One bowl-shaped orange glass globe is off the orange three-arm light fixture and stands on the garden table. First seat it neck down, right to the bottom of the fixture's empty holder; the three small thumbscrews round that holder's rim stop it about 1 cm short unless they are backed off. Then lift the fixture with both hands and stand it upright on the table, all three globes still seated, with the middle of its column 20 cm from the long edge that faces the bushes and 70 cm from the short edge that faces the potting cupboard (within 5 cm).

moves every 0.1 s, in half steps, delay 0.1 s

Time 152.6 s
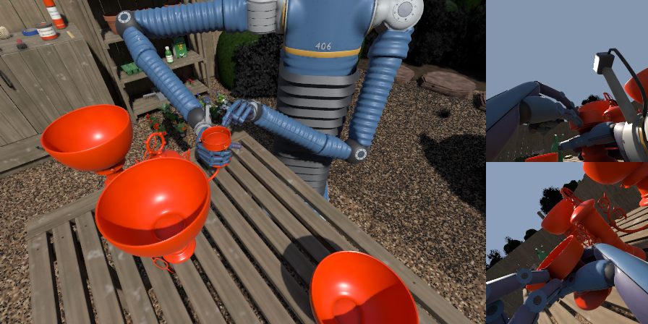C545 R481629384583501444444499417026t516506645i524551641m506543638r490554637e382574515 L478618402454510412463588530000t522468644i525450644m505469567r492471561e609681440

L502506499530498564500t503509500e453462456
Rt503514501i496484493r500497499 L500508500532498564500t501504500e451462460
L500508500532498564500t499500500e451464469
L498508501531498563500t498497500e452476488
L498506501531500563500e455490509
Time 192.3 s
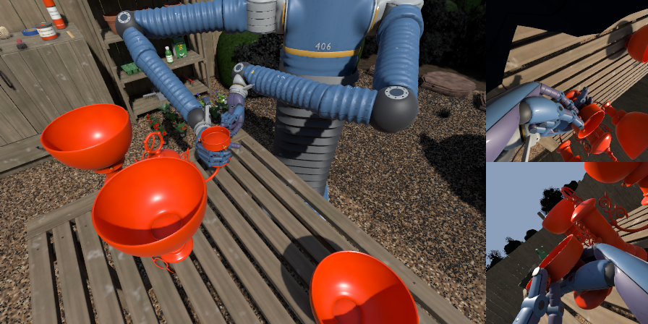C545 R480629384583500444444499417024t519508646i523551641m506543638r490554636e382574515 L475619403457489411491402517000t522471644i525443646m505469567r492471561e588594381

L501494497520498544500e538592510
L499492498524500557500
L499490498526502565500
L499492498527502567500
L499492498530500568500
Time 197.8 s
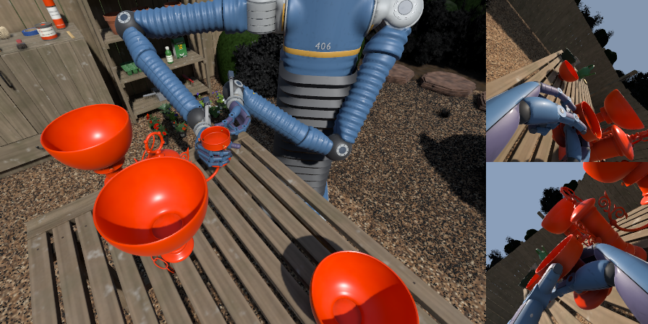C545 R480629385583500444444499417022t520509647i523550641m506543638r490555636e382574515 L477620401449497414418474550012t523479645i524435644m505469567r492471561e589673439

Lt500499500i498507497
Li498508496
Li498508497
hold
L504496503495500489500i500497502
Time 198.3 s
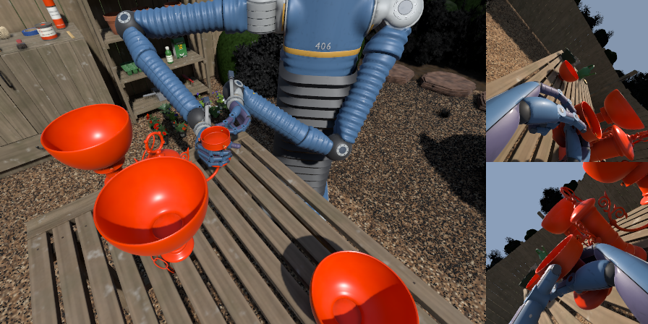C545 R480629385583500444444499417022t520509647i523550641m506543638r490555636e382574515 L477620402449497414418474550006t523478645i522445639m505469567r492471561e589673439

Ri497487495 L506496504487500470500i501494503
L508494503475500445500i501494502e521466431
L510494502464500424500i501497501
L511492499459500413500e540458420
L508492498459500409500e546476448
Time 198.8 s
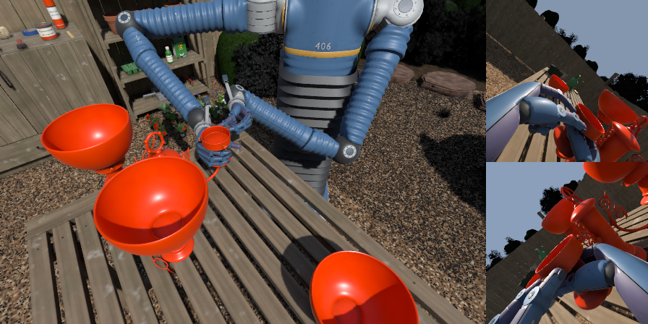C545 R480629385583500444444499417022t520509647i523550641m506543638r490555636e382575515 L478620402448503414417522551009t523478645i523439642m505469567r492471561e596665423

L505490502458500407500e551480454
L505490502458502407500e556486461
L505492502457502410500e558472451
L503490501457502410500e554446428
L500488500456500408500e546420412
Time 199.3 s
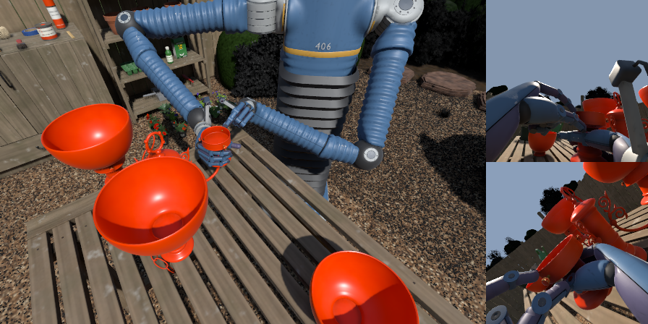C545 R480629385583500444444499417022t520509647i523550641m506543638r490555636e382574515 L479619402454511412467590528009t523478645i523439642m505469567r492471561e610658409

L501490502458500407500e541410412
L499490503459502409500e536400415
L497490504459502409500e527390420
L497492504458502407500e516382425
L497492504460500406500e505372430
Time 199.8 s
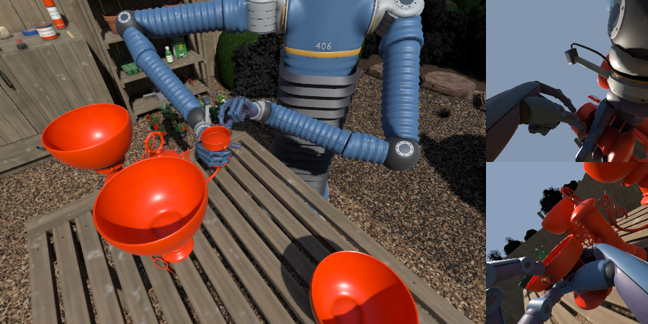C545 R480629385583500444444499417022t520509647i523550641m506543638r490555636e382574515 L479617402464511407539592495009t523478645i523439642m505469567r492471561e618637391

L496494504461500408500e491362437
L494492505459502409500e478352446
L496496504458502407500e465344457
L496496506460500406500e448332468
L496498504461498408500e436330483
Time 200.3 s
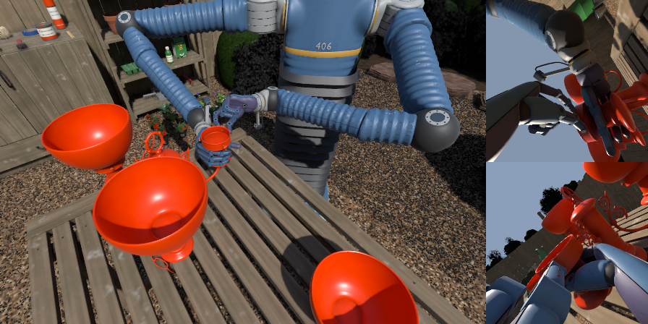C545 R480629385583500444444499417022t520509647i523550641m506543638r490555636e382574515 L477616402469502405592525471009t523478645i523439642m505469567r492471561e615600376

L496500504461500408500e426328499
L499500503461498408500e434386511
L501502502461498408500e453474513
L501502502461498408500e462544513
L500506500460498406500e458574514
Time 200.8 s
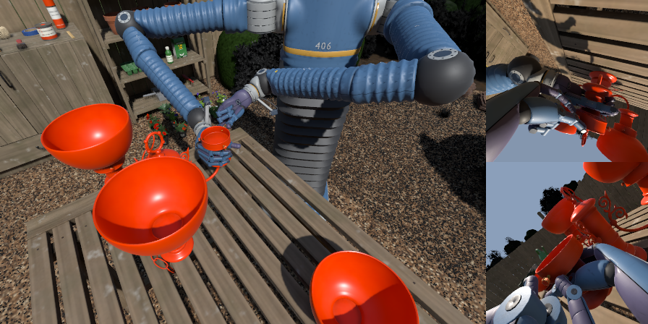C545 R480629385583500444444499417022t520509647i523550641m506543638r490555636e382574515 L476616403468491406577439479009t523478645i523439642m505469567r492471561e600568375

R503496501 L500504500460498406500e452582520
L501504502458500407500e450588525
L503502501464500419500e455584527
L503502501471498438500e463568525
Rt502512500i497488496r499499500 L504500500481498462500e475540517
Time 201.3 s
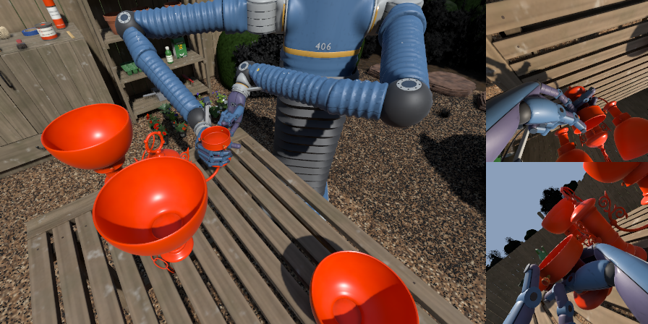C545 R480629385583500444444499417022t520509647i523550641m506543638r490555636e382575515 L475618403458489410501401512009t523478645i523439642m505469567r492471561e589590380

hold
L503498501496498497500
hold
hold
Lt500493500i500510500
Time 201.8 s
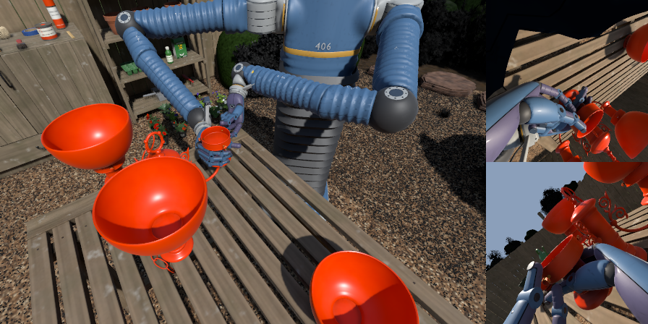C545 R480629385583500444444499417025t519507646i522551642m506543638r490555637e382575515 L475618403457488411489402518009t523478645i523439642m505469567r492471561e587591381

Li501509501
Li500510500
L503494501t499496499i499512498
L502494499500500500500t499494499i498514497
Lt499491499
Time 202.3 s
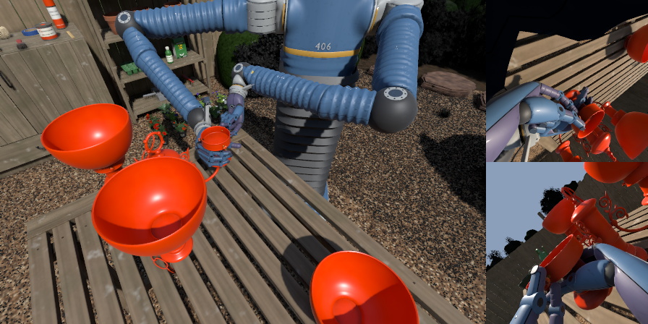C545 R480629385583500444444499417025t520507646i522552642m506543638r490556637e382574515 L475619403457488410490402518001t523473644i525444645m505469567r492471561e587592381

Lt500491499
hold
Lt502492499
hold
hold
L502494499504500513500e513544504
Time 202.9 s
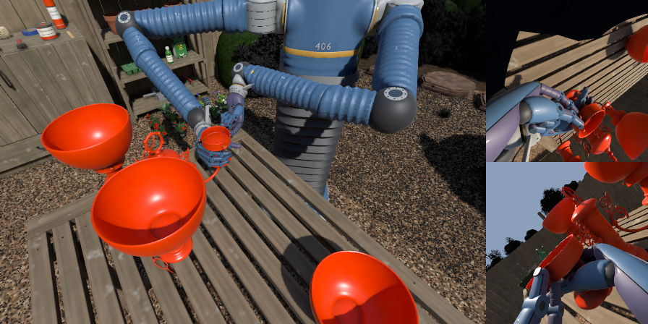C545 R480629384583500444444499417025t520507646i522552642m506543638r490556637e382574515 L475619403457489410489402517000t522470644i526443646m505469567r492471561e587592381

L502492499512500528500e529580508
L502494499519500547500e541594511
L501492497525500559500
L501492497528500564500
L501492497529500566500
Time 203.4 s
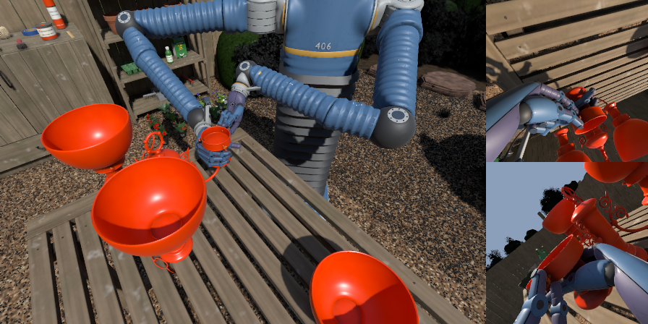C545 R480629384583500444444499417024t519507646i522552642m506543638r490556637e382574515 L476618403462489408524403501000t521470644i526445646m505469567r492471561e598613384

L499492498527502567500
L499490498527502567500
L502490499527502567500e551568521
L502490499528502569500e549570527
L503488501528502569500e547582539
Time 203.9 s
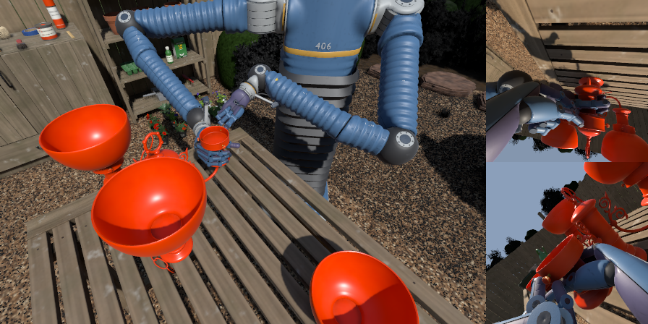C545 R480629385583500444444498417024t520508646i522552642m506543638r490556637e382574516 L476617402468493406573434480000t524466644i526446646m505469567r492471561e612633389

L503486501528502569500t497510501
L504484503527502567500t496517501
L504484504527500567500
L504484504528500569500t500502500
Rt500512501i498485494r499497499 L504484504526502570500t501494500e520600597
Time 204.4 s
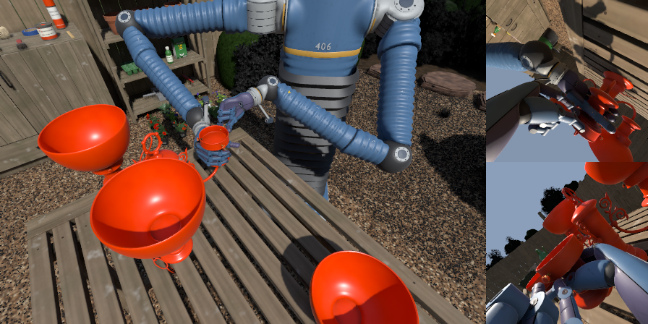C545 R479628384583501444444498417024t522509646i523553642m506543638r490556637e382574516 L477618401471501404595492471006t521480645i527448645m505470567r492471561e621659407

L507484505526502570500t502492500e513598607
L509482504526500570500e502598624
Rt497512501i497486496 L509482504526500570500e490596641
Rt494512500i497484494r500498500 L509482504525500568500e479588654
L507494501527500567500e470578658
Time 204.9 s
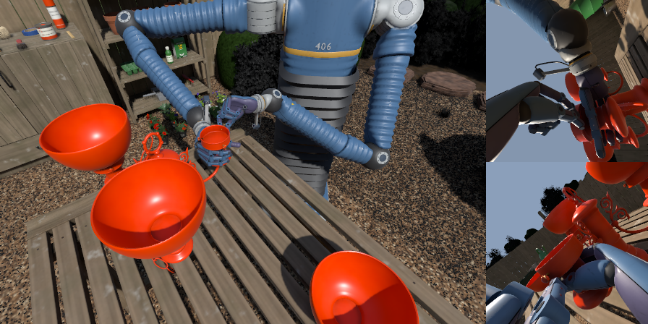C545 R480629385583501444444499417023t521509646i523552642m506543638r490555636e382574515 L478617401468508406581554477000t523472645i524455642m505469567r492471561e622683440

L508496498527498567500e471550617
Rt500515501i497486495 L508498498527498567500e482520554
L507500496529498566500t499498500e490496498
Rt502516502 L507500496529498566500t499497500e486492485
L507500496529498566500t499496499e480490479
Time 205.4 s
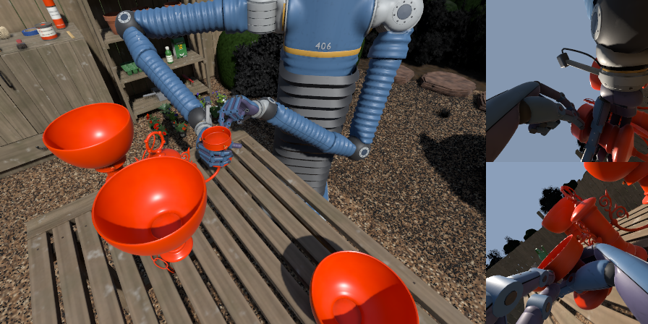C545 R481629385583501444444500417025t518506645i524551641m506543638r490556637e382574514 L479617402462512408536593497000t523472645i524453643m505469567r492471561e618688453

Rt503515501 L505502497529498566500t500496499e475488477
L505502497530498565500t500496499e471478461
L505504497530498565500t500499500e470470448
L504504496530498565500t500502500e465466444
Rt503516501r499497499 L504504496530498565500t500505500e458464447
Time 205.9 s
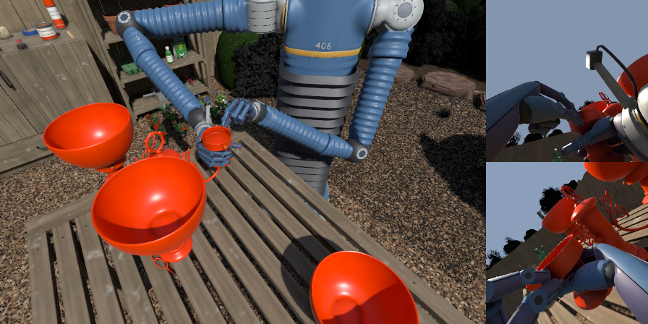C545 R481629384583500443443499417025t519506646i523551641m506543638r490556637e382574514 L479618402455511411479595523000t523468644i524452643m505469567r492471561e611683443

L503506496532498564500t500508500e455464451
L504508498532498564500t500502500e453462454
Rt504516501 L502508499531498563500e453462459
L499508498531498563500e452462466
L499508498532498564500e453478492
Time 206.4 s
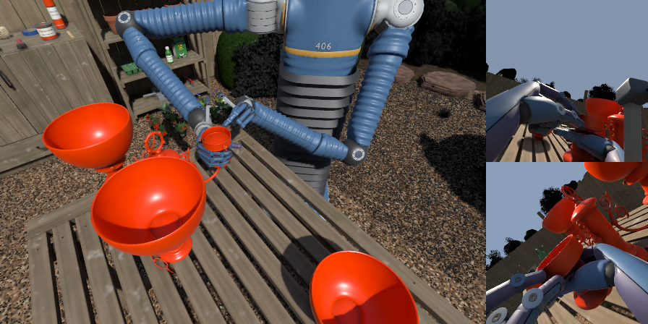C545 R481629384583500444444499417025t520506646i523551641m506543638r490556637e382574514 L478618402449506414432559544000t523472644i525451644m505469567r492471561e600673431

L498508501534498564500e454492512
L498510501534498564500e457502526
Rt504516501i496485494 L496508502532500564500e460502527
L496506502530500561500e465504529
L496502502525500550500t499499500e470506530
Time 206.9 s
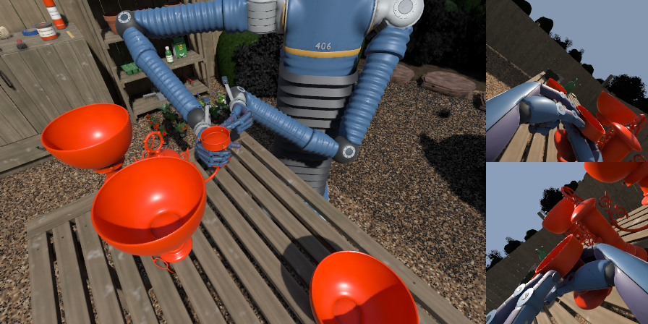C545 R480629385583500444444499417025t521507646i523551641m506543638r490556637e382574515 L478619402448499415415499552000t523472644i525450644m505469567r492471561e591673436

L496502502521500537500t498498500e477502521
Rt505515501 L499500503513500521500t498496500
Lt499495500
hold
hold
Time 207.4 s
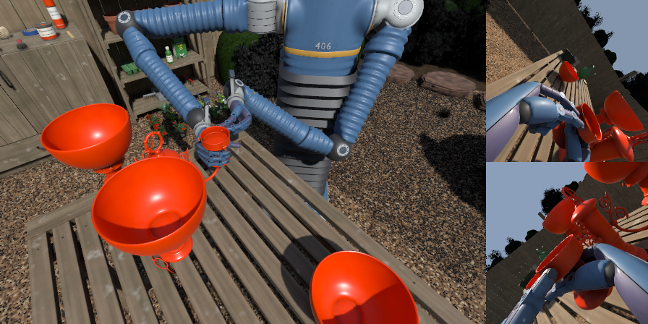C545 R480629385583500444444498417024t521507646i522551641m506543638r490556637e382574515 L477619402449496414418474550000t521473644i525450644m505469567r492471561e589673438

Lt503509500i500490500
Lt505513500i499491500
Lt506517500i498491500
Lt501504500i500491500
Lt498495500i502492501
Lt496491500i503496501
